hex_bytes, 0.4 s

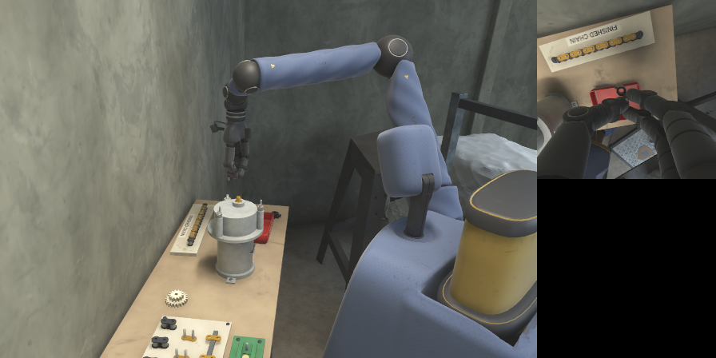R -89 509 1292, 0 100 0, 36 0 93, 0, tips 0 -8 176, 15 9 178, -15 5 176. Base. Camera 695, 1 38 93, 100 -4 0

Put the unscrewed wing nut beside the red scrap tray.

8FFA23BBB80280282BFFF800800800800800800800800800800800800
